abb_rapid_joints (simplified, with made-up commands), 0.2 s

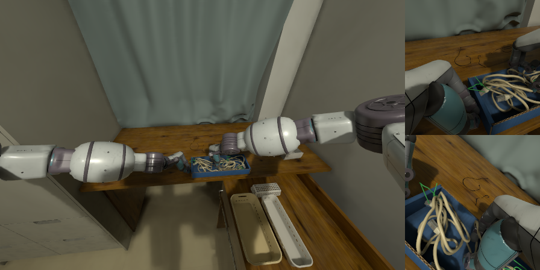R joints 111 34 -123 99 -129 40 -110, 746 -74 130, -5 -1 -100, 94 32 -5, 12, tips 21 36 153, 23 83 155, 9 54 93. L joints 101 49 -115 109 27 -30 111, 697 86 134, 1 -50 -86, -100 -1 0, 0, tips 20 -45 152, 27 -61 154, 9 -54 86. Torso joints 520. Base. Head 0 36. Camera 174 0 750, 81 0 -58, 0 -100 0
T_ROB_R: MoveAbsJ [111.4,34.1,-122.7,98.6,-128.6,40.2,-109.9], v10, fine, tool0;
T_ROB_R: g_MoveTo 12.2;
T_ROB_R: Set_thumb [21.5,36.0,153.1];
T_ROB_R: Set_index [22.8,83.0,154.6];
T_ROB_R: Set_middle [8.9,54.2,93.1];
T_ROB_L: MoveAbsJ [101.3,48.8,-115.4,108.7,27.4,-30.3,110.6], v10, fine, tool0;
T_ROB_L: g_MoveTo 0.0;
T_ROB_L: Set_thumb [20.3,-44.9,152.0];
T_ROB_L: Set_index [26.7,-61.3,154.1];
T_ROB_L: Set_middle [8.7,-54.0,85.8];
Set_torso [519.6];
Set_base [0.0,0.0,0.0];
Set_head [0.1,35.6];

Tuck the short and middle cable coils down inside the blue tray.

T_ROB_R: MoveAbsJ [111.4,34.0,-122.7,98.6,-128.5,40.2,-110.0], v10, fine, tool0;
T_ROB_R: g_MoveTo 15.6;
T_ROB_R: Set_thumb [21.3,33.6,153.3];
T_ROB_R: Set_index [22.8,85.0,154.6];
T_ROB_R: Set_middle [8.8,55.0,92.6];
T_ROB_L: Set_thumb [20.5,-47.5,151.1];
T_ROB_L: Set_index [26.9,-65.4,155.2];
T_ROB_L: Set_middle [8.7,-54.0,86.5];
Set_base [0.1,0.1,0.0];
